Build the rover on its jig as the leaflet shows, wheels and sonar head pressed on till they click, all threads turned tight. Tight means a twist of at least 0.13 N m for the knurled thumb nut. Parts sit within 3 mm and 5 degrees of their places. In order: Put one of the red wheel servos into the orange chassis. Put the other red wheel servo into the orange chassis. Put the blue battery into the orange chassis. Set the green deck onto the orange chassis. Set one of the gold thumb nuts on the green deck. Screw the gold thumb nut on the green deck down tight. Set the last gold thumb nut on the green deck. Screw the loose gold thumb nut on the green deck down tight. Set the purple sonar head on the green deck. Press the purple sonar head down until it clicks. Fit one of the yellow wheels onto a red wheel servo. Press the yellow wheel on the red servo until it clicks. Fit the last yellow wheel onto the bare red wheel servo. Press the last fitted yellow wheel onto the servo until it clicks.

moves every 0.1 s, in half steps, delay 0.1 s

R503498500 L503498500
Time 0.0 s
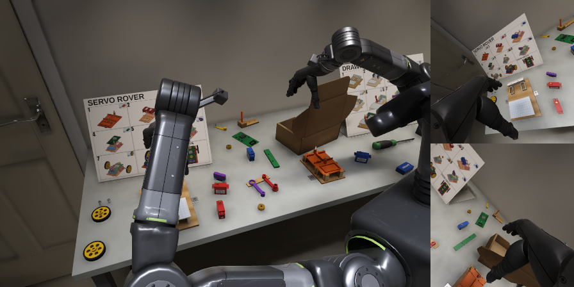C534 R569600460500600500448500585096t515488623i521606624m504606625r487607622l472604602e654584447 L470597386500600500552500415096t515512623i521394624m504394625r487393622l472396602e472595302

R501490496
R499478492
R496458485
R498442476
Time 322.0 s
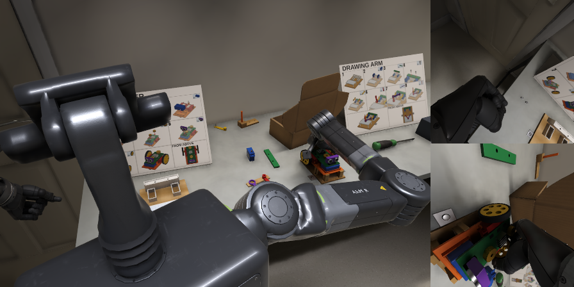C534 R600651454574567505463535586033t515516624i514582626m507545563r490543556l478542551e593609358 L382634390569560539572436472000t521456580i517452625m506457574r490460566l478461560e340586289

R493496500504526491500
R493496500501514496500
R494498501500500500500
R496498499499496502500
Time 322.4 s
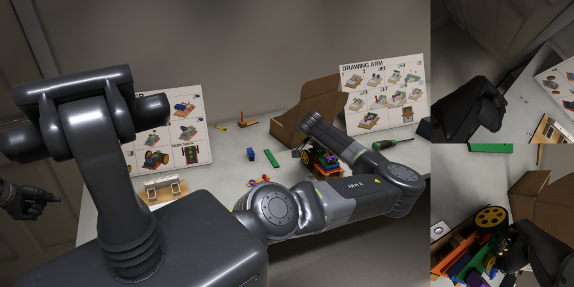C534 R599651454577564496476534591033t515516624i515582626m507545563r490543556l478542551e592607361 L382634390569560539572436472000t521456580i517452625m506457574r490460566l478461560e340586289

hold
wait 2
Rt502519497i503478497
R498496499t501507500i501493500
Rt500499500i500501500
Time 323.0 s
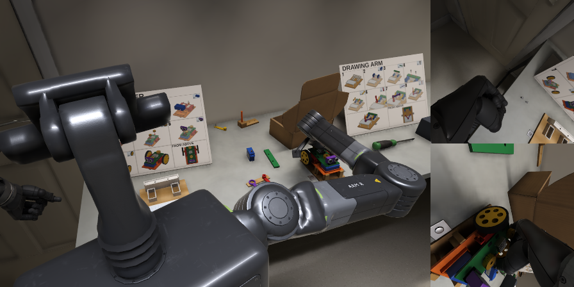C534 R599651454577564497474535590034t515515624i515582626m507545563r490543556l478542551e592607361 L382634390569560539572436472000t521456580i517452625m506457574r490460566l478461560e340586289

Rt500499500
Rt500499500i500502500
Rt500498500i500502500
Rt500494500i500505500m500500502r500499501l500499501
Rt500492500i500506500m500499506r500499502
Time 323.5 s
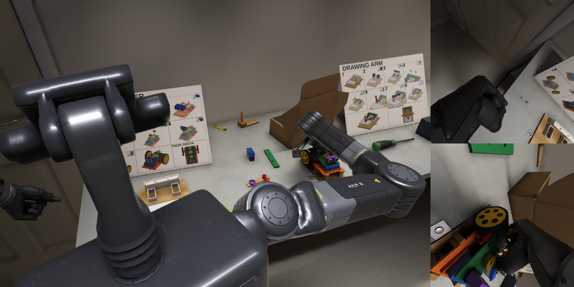C534 R599651454577564497474535590038t515512625i515585626m507545563r490543556l478542551e592607361 L382634390569560540572436472000t521456580i517452625m506457574r490460566l478461560e340586289

Ri500503500m500498507r500498506l501498505
Rt500497500i500499500m500499507r500499504l501499504
R498496499m500500506r500499506l501498504
R498492499i500499500r500499505l500500504
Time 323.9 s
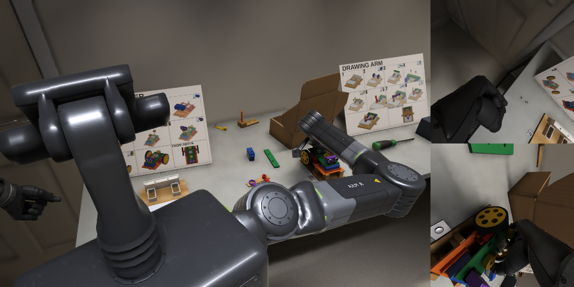C534 R599651454577564497474535590046t515505625i515589626m507543571r490541561l479540555e592607361 L382634390569560540572436472000t521456580i517452625m506457574r490460566l478461560e340586289

R498484499l500500504
R500470500l500500502
R501456498t500498500i500502500r500500501
R501446498
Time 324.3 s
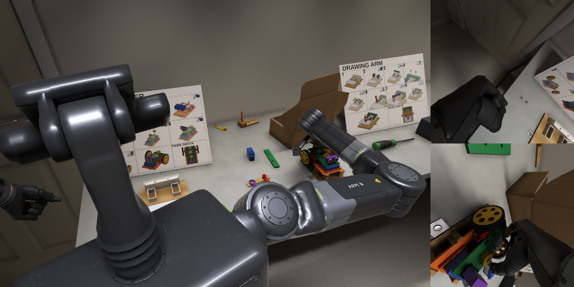C534 R599647454577564497474534590046t515505625i515588626m507543574r490540565l478539559e592607361 L382634390569560539572436472000t521456580i517452625m506457574r490460566l478461560e340586289

R501442498t500499500
R498450499
R498464499
Re498506503
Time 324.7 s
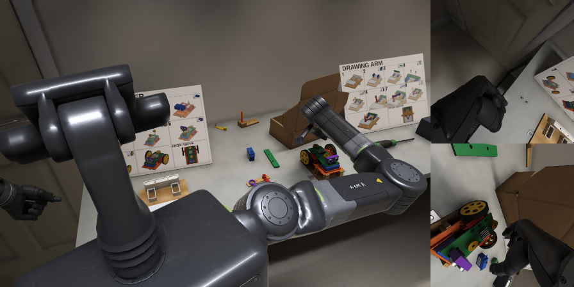C534 R599637454576564497474534590048t515503625i515590626m507543574r490540566l478539559e592606362 L382634390569560539572436472000t521456580i517452625m506457574r490460566l478461560e340586289

R498492499
hold
hold
hold
hold
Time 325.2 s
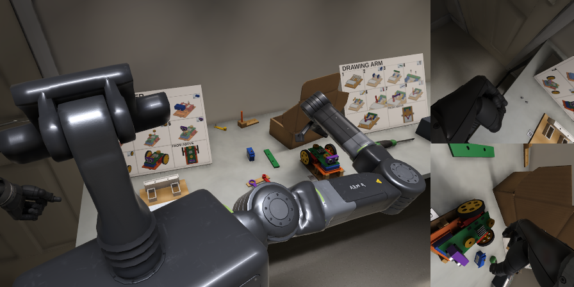C534 R599636454577564497474535590048t515503625i515590626m507543574r490540566l478539559e592607362 L382634390569560539572436472000t521456580i517452625m506457574r490460566l478461560e340585289

hold
R512498504
R528498509
R552498514
R571496519
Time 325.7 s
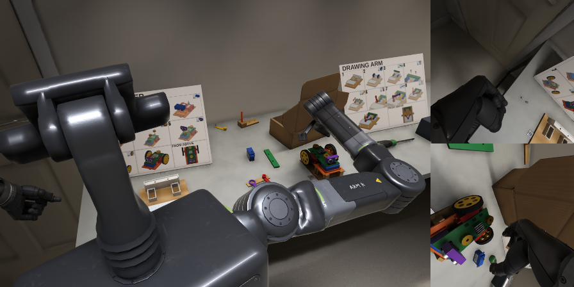C534 R605636456577564497474535590048t515503625i515590626m507543574r490540566l478539559e592606362 L382634390569560539572436472000t521456580i517452625m506457574r490460566l478461560e340585289

R583496520
R583496520e495496516
R564498515
R540496510
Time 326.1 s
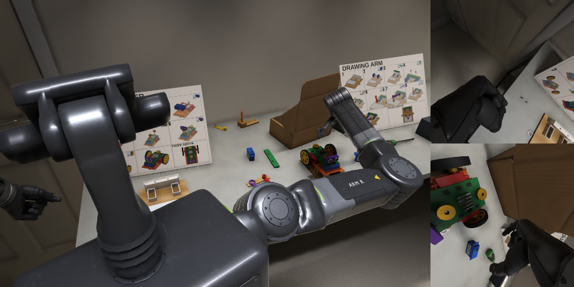C534 R621636460576565497474535590048t515503625i515590626m507543574r490540566l478539559e591605365 L382634390569560539572436472000t521456580i517452625m506457574r490460566l478461560e340586289

R516496505
hold
R500498497
R500498497
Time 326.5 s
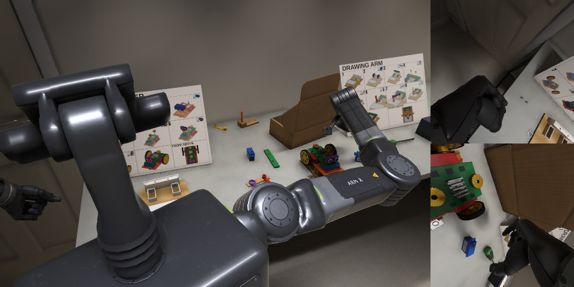C534 R623636461577564497474535590048t515503625i515590626m507543574r490540566l478539559e591604366 L382634390569560540572436472000t521456580i517452625m506457574r490460566l478461560e340586289

hold
B499497500
B497487500
B494474500
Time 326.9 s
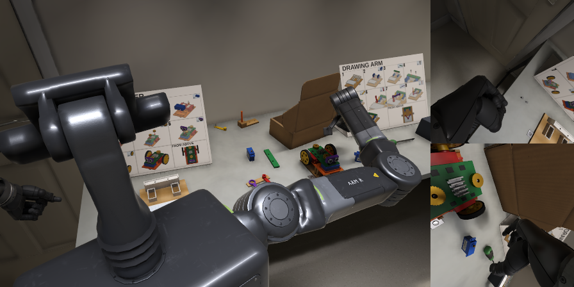C534 R624635461577564497474535590048t515503625i515590626m507543574r490540566l478539559e593604366 L383634390569560540571436472000t521456580i517452625m506457574r490460566l478461560e342586290

B491462500
B489453500
B487449500
B487449500
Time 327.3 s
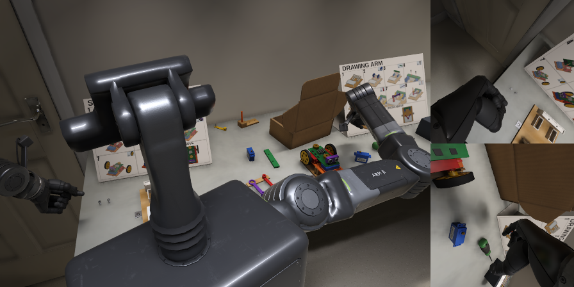C534 R644636468577564497474535590048t515503625i515590626m507543574r490540566l478539559e611604372 L403634397569561539572436472000t521456580i517452625m506457574r490460566l478461560e360585296

B489453500
B491461500
B493473500
B496486500
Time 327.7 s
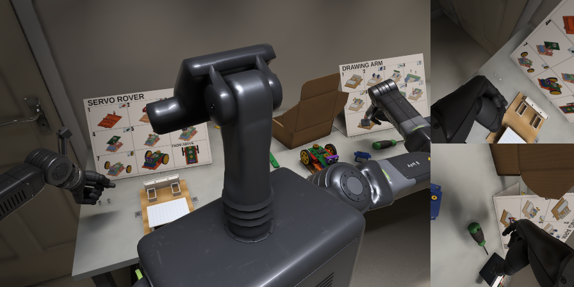C534 R661636473576564497474535590048t515503625i515590626m507543574r490540566l478539559e628604377 L420633402569561539572436472000t521456580i517452625m506457574r490460566l478461560e377586301

hold
hold
hold
hold
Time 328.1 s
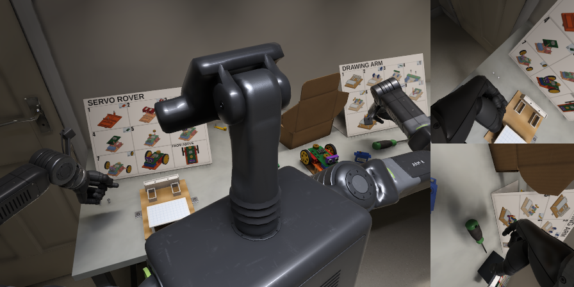C534 R660635473577564497474534590048t515503625i515590626m507543574r490540566l478539559e629604378 L419634402569560540571436472000t521456580i517452625m506457574r490460566l478461560e378586301

hold
hold
hold
hold
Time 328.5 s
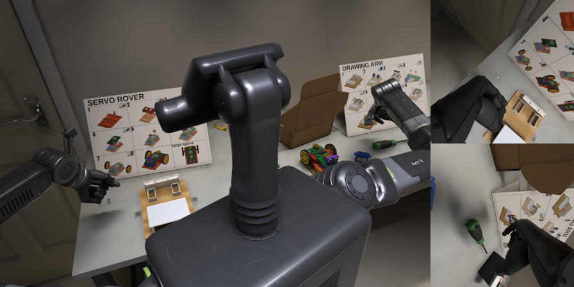C534 R662636473577564497474535590048t515503625i515590626m507543574r490540566l478539559e629604378 L420633402569561539572436472000t521456580i517452625m506457574r490460566l478461560e378586301

hold
hold
Rt501500500i500501500
Rt515509501i501509498m499500508r500500502l501500501
Rt544532494i504525493m498513535r499501521l501499507
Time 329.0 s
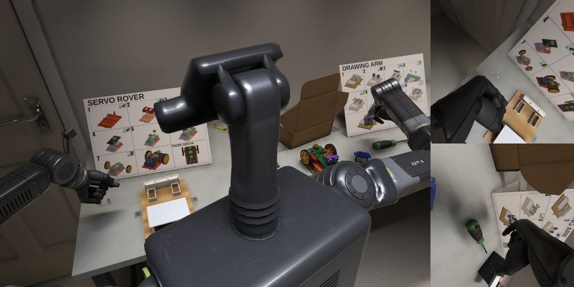C534 R661636473577564497474535590049t516504625i515591626m507543574r490540566l478539559e629604378 L420634402569560539572436472000t521456580i517452625m506457574r490460566l478461560e378586301

Rt555557478i508543479m497558550r495531550l496509531
Rt537573460i509540476m498601523r492583542l485546543
Rt502570454i508524482m500589495r493600507l480580519
Rt484545470i504509492m501548480r497567486l485569497
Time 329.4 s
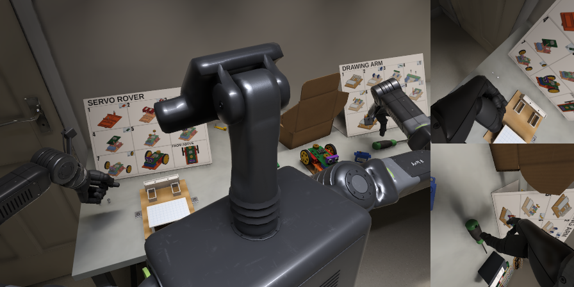C534 R661636473577564497474535590044t576570596i523636604m503622623r484596621l468564603e629604378 L420634402569560539572436472000t521456580i517452625m506457574r490460566l478461560e378586301

Rt485520488i502504496r501518490l492532486
Rt496500502i497490510m500493505r501500500l498506494
Rt495485510i491460526m499452518r501477511l501491506
Rt487471513i491427527m500410498r504430507l509459512
